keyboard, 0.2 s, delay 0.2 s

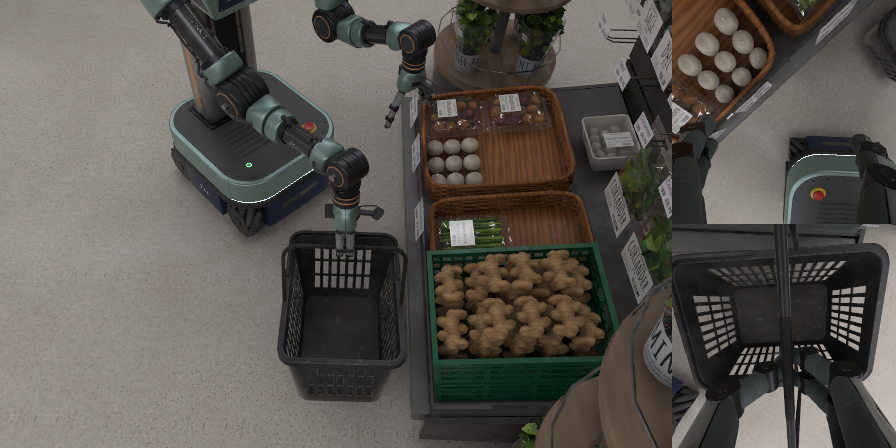R 24 1137 786, 0 98 -17, -3 -17 -98, 0, tips 0 -2 143, 12 4 145, -12 3 145. L 201 1113 1234, 0 100 0, -74 0 -67, 126, tips 0 75 145, 12 -74 147, -12 -74 147. Camera 1556, 0 80 60, 100 0 0

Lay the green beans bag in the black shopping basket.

R> f6 w5
